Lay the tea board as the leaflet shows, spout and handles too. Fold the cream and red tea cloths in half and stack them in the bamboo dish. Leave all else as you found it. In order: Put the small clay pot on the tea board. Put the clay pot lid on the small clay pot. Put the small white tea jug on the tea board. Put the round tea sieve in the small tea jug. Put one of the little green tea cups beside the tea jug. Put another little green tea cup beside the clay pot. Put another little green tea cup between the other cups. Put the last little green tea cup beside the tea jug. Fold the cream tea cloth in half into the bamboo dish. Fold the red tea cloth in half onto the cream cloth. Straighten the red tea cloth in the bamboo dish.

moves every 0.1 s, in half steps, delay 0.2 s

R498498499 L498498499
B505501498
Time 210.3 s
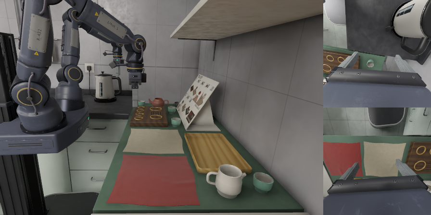C516 R472552435500600500486500599110e416458393 L418543591499600500486500599110e368456538

B516502492
B532503485
B546504479
B553505476
B556505474
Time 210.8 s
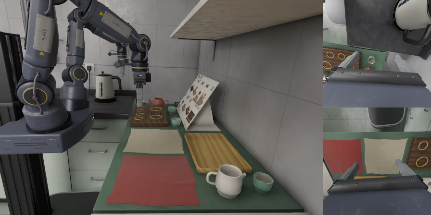C516 R482552434500600500490500599110e425458394 L435543591500600500490500599110e382456541

B553505475
B545504479
R494498498 B532503485
B516501493
hold
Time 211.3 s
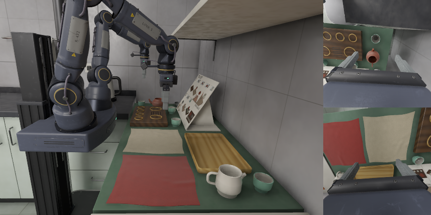C516 R505552430500600500498500600110e444458394 L471543591499600500498500600110e413456544

hold
hold
hold
hold
hold
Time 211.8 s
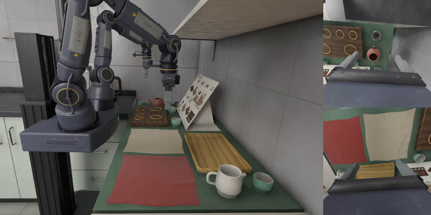C516 R505552429500600500498500600110e445458394 L471543590499600500498500600110e415456544

hold
L517524495500512500500
L536554493500526500500
L553582491500538500500
L562594490500544500500
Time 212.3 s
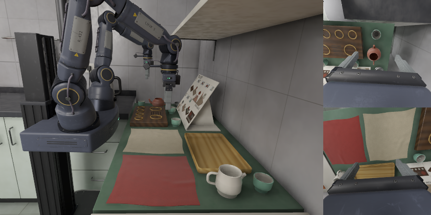C516 R505552429500600500498500600110e445458394 L475548590499600500507500600110e418457547

L566598488501546498500
L566598488500546497500
L553580491500538497500
L540562491501528498500
L522532495501516498500
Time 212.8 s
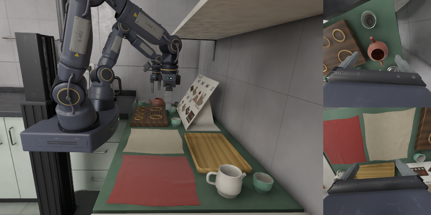C516 R506552429500600500498500600110e445458394 L491573588499600499544501590110e436467559

L507508498
L498498499
L497498498500500500500
L498500499
L498516499
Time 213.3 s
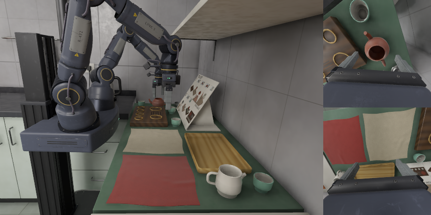C516 R505552429500600500498500600110e445458394 L494578587500600500551500586110e439470561

L498536499
L498556499500498500500
L500564500
L498556499
L497542498501500498471
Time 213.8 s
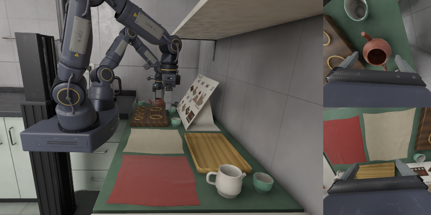C516 R505552429500600500498500600110e445458394 L495588587500600499550501586110e444475564

L498524499
L498510499
L498504499
hold
hold
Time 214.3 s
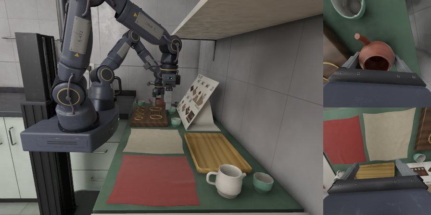C516 R505552429500600500498500600110e445458394 L495595587500600500550500586093e447478566

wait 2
L498472496
L497446490500498500500
L497438478500482500500
L496450463500462500500
L496466451500442500500
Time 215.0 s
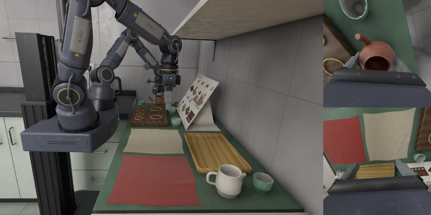C516 R505552429500600500498500600110e445458394 L494587585500600500546500589093e443473563

L492478443499430502500
L491488434499424502500
L492492430500420500500
L492492430500418500500
L491492428500420500500
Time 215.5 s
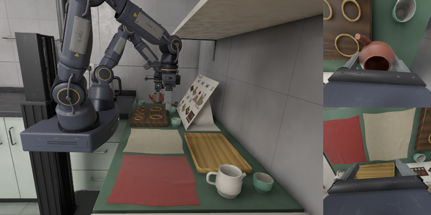C516 R505552429500600500498500600110e445458394 L493582570500600500485500599093e442466553

L492494430500422500500
L492494430500420500500
L493492435497424500500
L492494443497432500500
L495496465500460500500
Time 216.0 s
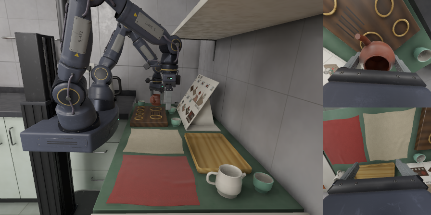C516 R505552429500600500498500600110e445458394 L491581552500600500424500565093e442462545

L497498485500484500500
hold
hold
L499510502
L499524504e520512511
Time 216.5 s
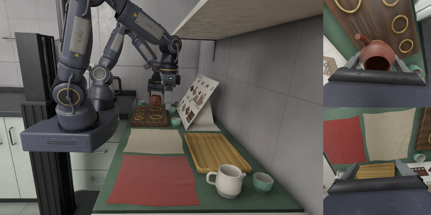C516 R505552429500600500498500600110e445458394 L491581547500600500413500549093e442461543

L498528503
L498526503501500498515
L497518500
L498510499
hold
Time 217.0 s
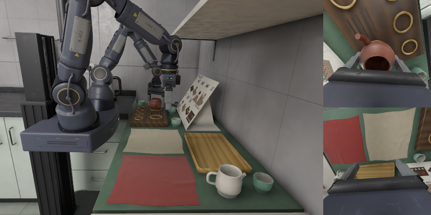C516 R505552429500600500498500600110e445458394 L491587548500600500413500550093e447464544

hold
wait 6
L497498498
hold
hold
hold
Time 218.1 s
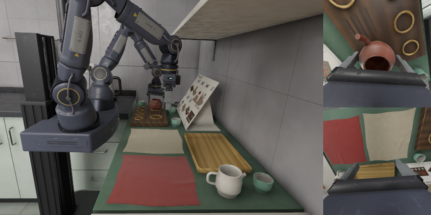C516 R505552429500600500498500600110e445458394 L491588548500600500413500550108e447464544

L497464500
L500430503500502500500
L509408515501506498500
L522410533501514496460
L543446562504532488460
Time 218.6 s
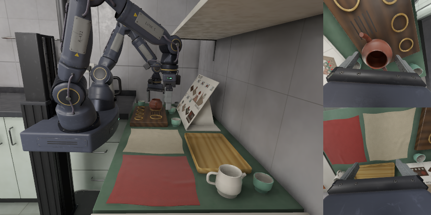C516 R505552429500600500498500600110e445458394 L492576549501600500414501551108e438460543

L561488587508552481460
L571518600509562479500
L576528607510564478460
L576530607510562478460
L574530606510560475467
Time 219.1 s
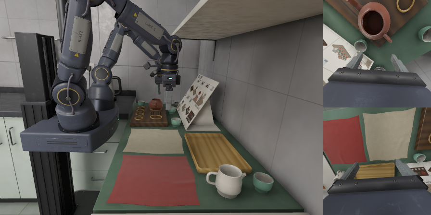C516 R506552429500600500498500600110e445458394 L507572571516599502445508583070e441464550

L573532604510560475500
L576532604510562475500
L582530596510564475500
L588528583510562475500
L602524558509552479500
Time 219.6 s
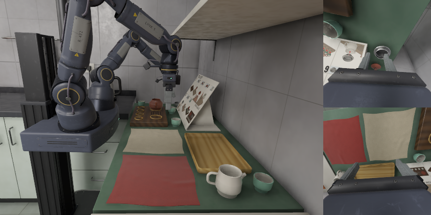C516 R505552429500600500498500600110e445458394 L528580597536593494500506600037e449483570

L611518527507538485500
L620510491505520491500
L616506467
L599502456501500498500
L572498461
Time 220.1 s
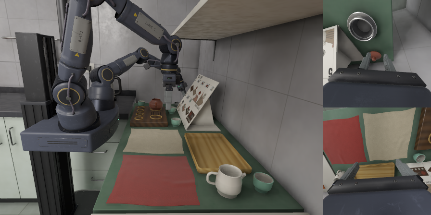C516 R506552429500600500498500600110e445458394 L557585603543589487529500596037e466509574

L539498477
hold
hold
hold
L498510499
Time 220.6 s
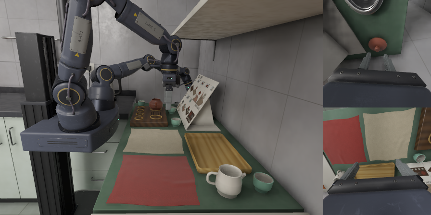C516 R505552429500600500498500600110e445458394 L567585598543589487529500596037e474516569

L500526497
L498532496
L497526498500500500471
L497518498
L498508499
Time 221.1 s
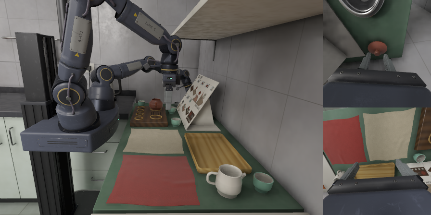C516 R505552429500600500498500600110e445458394 L567591598543589487529500596037e475519569

L498500499
hold
hold
hold
hold
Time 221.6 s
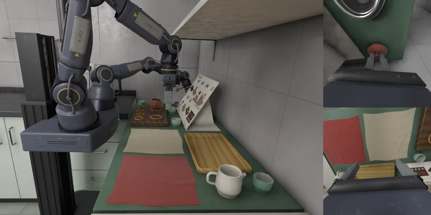C516 R505552429500600500498500600110e445458394 L567593598543589487529500596016e475520569

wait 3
L497498498
hold
hold
L494470498
L485442503
L455434521
L422448537
L398466544
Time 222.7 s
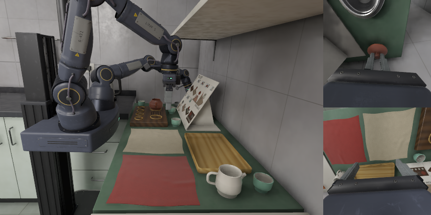C516 R505552429500600500498500600110e445458394 L565586598543589487529500596016e471512571

L387478535
L387476504500508500500
L392462472500514500500
L407448441500520500500
L417444421499522502500
